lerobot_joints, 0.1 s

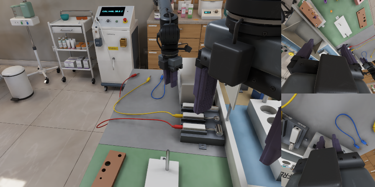R joints -26 31 -53 120 6 -78 48, 99 -84 89, -3 6 -100, 10 -99 -7, 28. L joints 120 72 -131 118 -75 3 133, 388 402 359, 0 0 -100, 0 -100 0, 94. Torso joints 706. Base. Camera 584 513 540, -41 -73 -55, -86 51 -4
{"right_j1.pos": -26.0, "right_j2.pos": 30.7, "right_j3.pos": -53.4, "right_j4.pos": 119.8, "right_j5.pos": 5.6, "right_j6.pos": -78.3, "right_j7.pos": 47.8, "right_grip.pos": 30, "left_j1.pos": 120.4, "left_j2.pos": 71.6, "left_j3.pos": -131.0, "left_j4.pos": 117.5, "left_j5.pos": -75.2, "left_j6.pos": 2.8, "left_j7.pos": 132.9, "left_grip.pos": 100, "t1.pos": 706.1, "forward.pos": 0.0, "left.pos": 0.0, "turn_left.pos": 0.0}

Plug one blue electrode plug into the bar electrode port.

{"right_j1.pos": -36.0, "right_j2.pos": 36.8, "right_j3.pos": -43.3, "right_j4.pos": 123.6, "right_j5.pos": -5.9, "right_j6.pos": -72.1, "right_j7.pos": 39.9, "right_grip.pos": 29, "left_j1.pos": 120.5, "left_j2.pos": 71.5, "left_j3.pos": -131.0, "left_j4.pos": 117.5, "left_j5.pos": -75.3, "left_j6.pos": 2.8, "left_j7.pos": 133.0, "left_grip.pos": 100, "t1.pos": 705.5, "forward.pos": -0.1, "left.pos": 0.1, "turn_left.pos": 0.0}
